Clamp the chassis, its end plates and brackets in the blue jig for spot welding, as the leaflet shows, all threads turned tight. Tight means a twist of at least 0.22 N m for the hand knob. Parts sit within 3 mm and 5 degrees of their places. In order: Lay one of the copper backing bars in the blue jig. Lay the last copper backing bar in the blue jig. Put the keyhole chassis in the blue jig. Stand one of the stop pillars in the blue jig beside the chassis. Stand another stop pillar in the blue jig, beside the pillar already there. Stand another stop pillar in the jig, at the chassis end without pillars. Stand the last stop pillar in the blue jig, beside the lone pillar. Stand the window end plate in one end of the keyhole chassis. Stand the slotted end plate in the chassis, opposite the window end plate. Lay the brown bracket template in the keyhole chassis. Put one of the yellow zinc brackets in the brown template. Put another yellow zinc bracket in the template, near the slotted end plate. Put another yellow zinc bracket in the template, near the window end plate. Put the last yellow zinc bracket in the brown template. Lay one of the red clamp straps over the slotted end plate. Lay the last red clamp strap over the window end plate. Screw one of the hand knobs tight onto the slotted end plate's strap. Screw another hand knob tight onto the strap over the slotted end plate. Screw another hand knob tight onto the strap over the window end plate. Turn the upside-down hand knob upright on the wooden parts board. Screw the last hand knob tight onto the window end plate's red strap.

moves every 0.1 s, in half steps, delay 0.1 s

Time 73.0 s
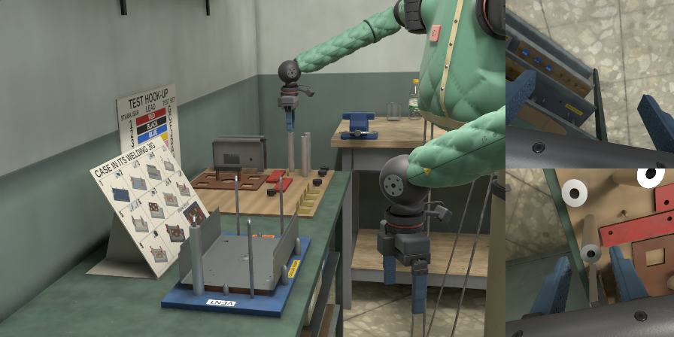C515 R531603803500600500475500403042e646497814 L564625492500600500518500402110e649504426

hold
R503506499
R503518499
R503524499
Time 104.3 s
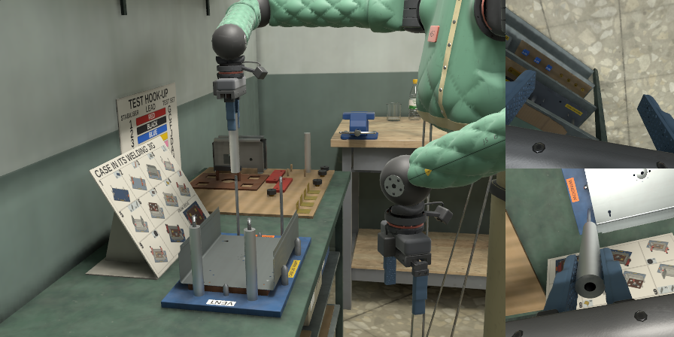C515 R485567618500600500476500403024e505490741 L564625491500600500518500402110e651504426

R500496509
hold
hold
hold
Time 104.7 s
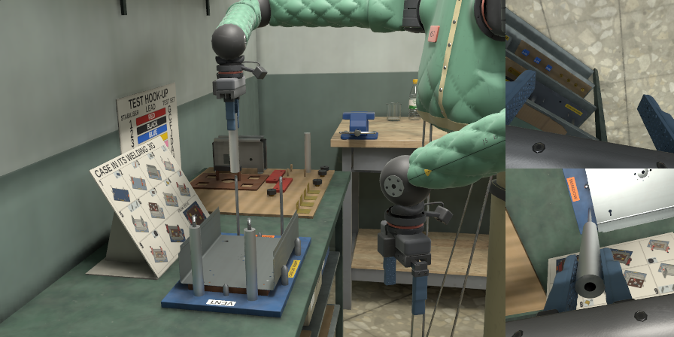C515 R485567618500600500476500403024e506490742 L564625491500600500518500402110e651504426

hold
R501500503
R503504503
R503506503
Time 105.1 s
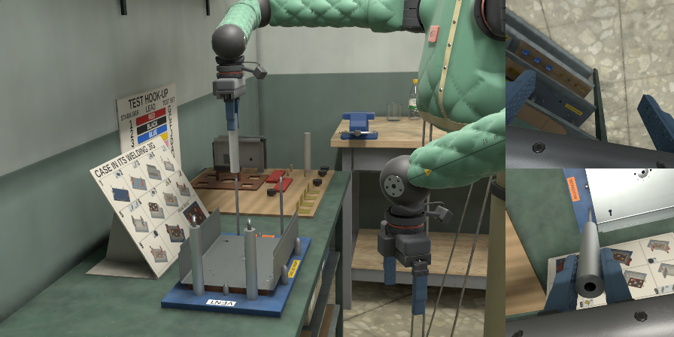C515 R485567618500600500476500403024e505490742 L564625491500600500518500402110e651504426

R503506503
R503508503
R503508503
R501508503
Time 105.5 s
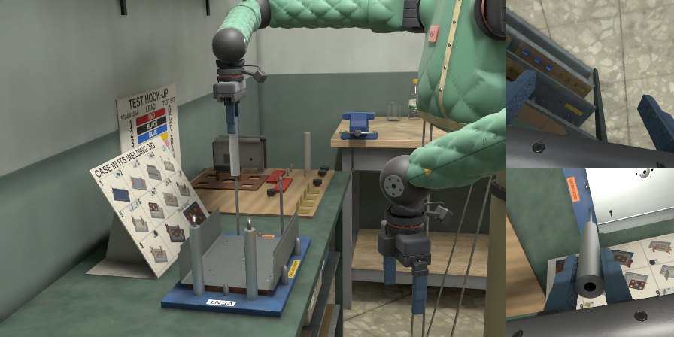C515 R485569618500600500476500403024e505491742 L564625491500600500518500402110e651504426

R501506503
R503506503e494502484
hold
hold
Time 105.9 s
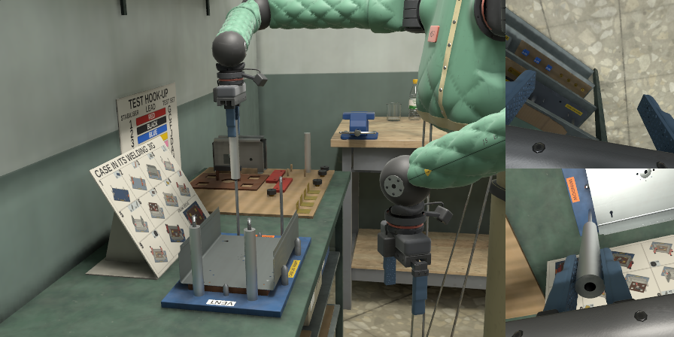C515 R485572618500600500476500403024e505492742 L564625491500600500518500402110e651504426

R503516503
R501538503
R501560503
R501572503502500501500e490536478
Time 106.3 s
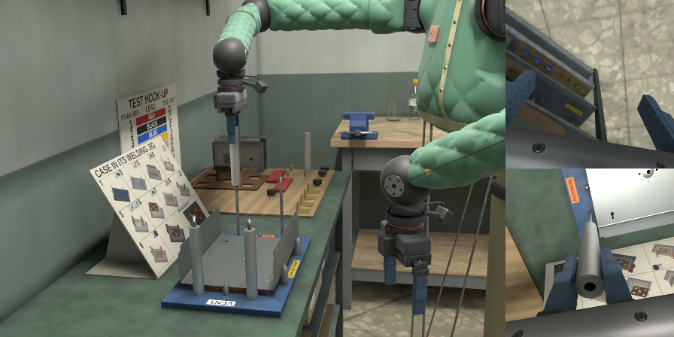C515 R485577618500600500476500403024e505494741 L564625491500600500518500402110e651504426

R503582503e490540474
R503580503e492542479
R502580505e494546480
R502578505503500499500e492546477
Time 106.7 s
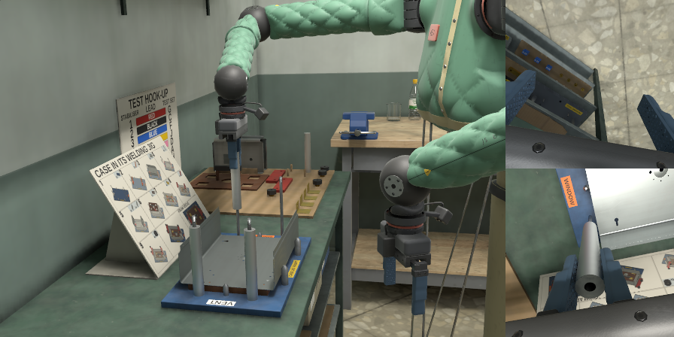C515 R485595618500600500476500403024e504502739 L564625491500600500518500402110e650504426

R503564503e492538473
R502556505e494536478
R502542505e494526478
R502534505
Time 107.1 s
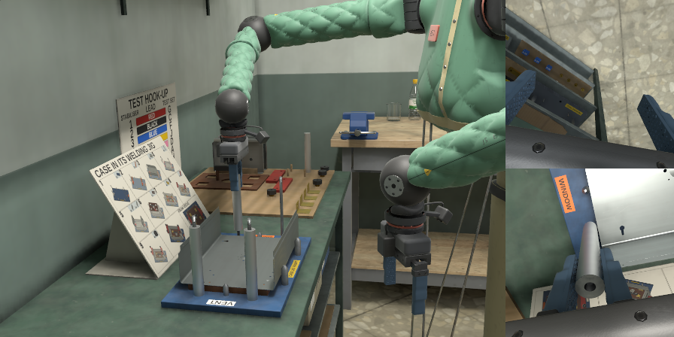C515 R485609618500600501476501403024e503510736 L564625491500600500518500402110e650504426

R500526504
R500522504
R502512505
hold
